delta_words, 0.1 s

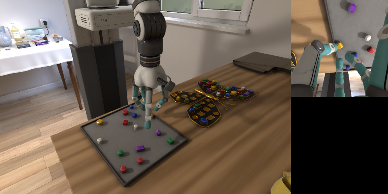R 10 329 488, 0 100 0, -92 0 39, 24, tips 0 -20 147, 113 -37 129, 12 16 146, -12 16 146, -112 -36 129. Camera 385, -1 52 86, 100 2 0

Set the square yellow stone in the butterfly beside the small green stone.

R down 26 near 1 tipaway 0 open 1t500500500i500500501m500500500r500500500l500500501
